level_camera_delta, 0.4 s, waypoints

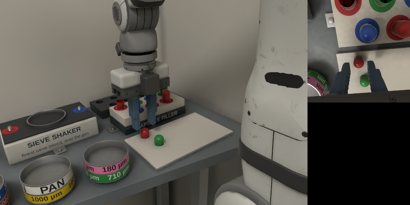R -35 260 487, 0 100 0, 83 0 56, 29. Camera 305, -2 41 91, 100 5 0

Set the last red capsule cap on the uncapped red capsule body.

R500524500
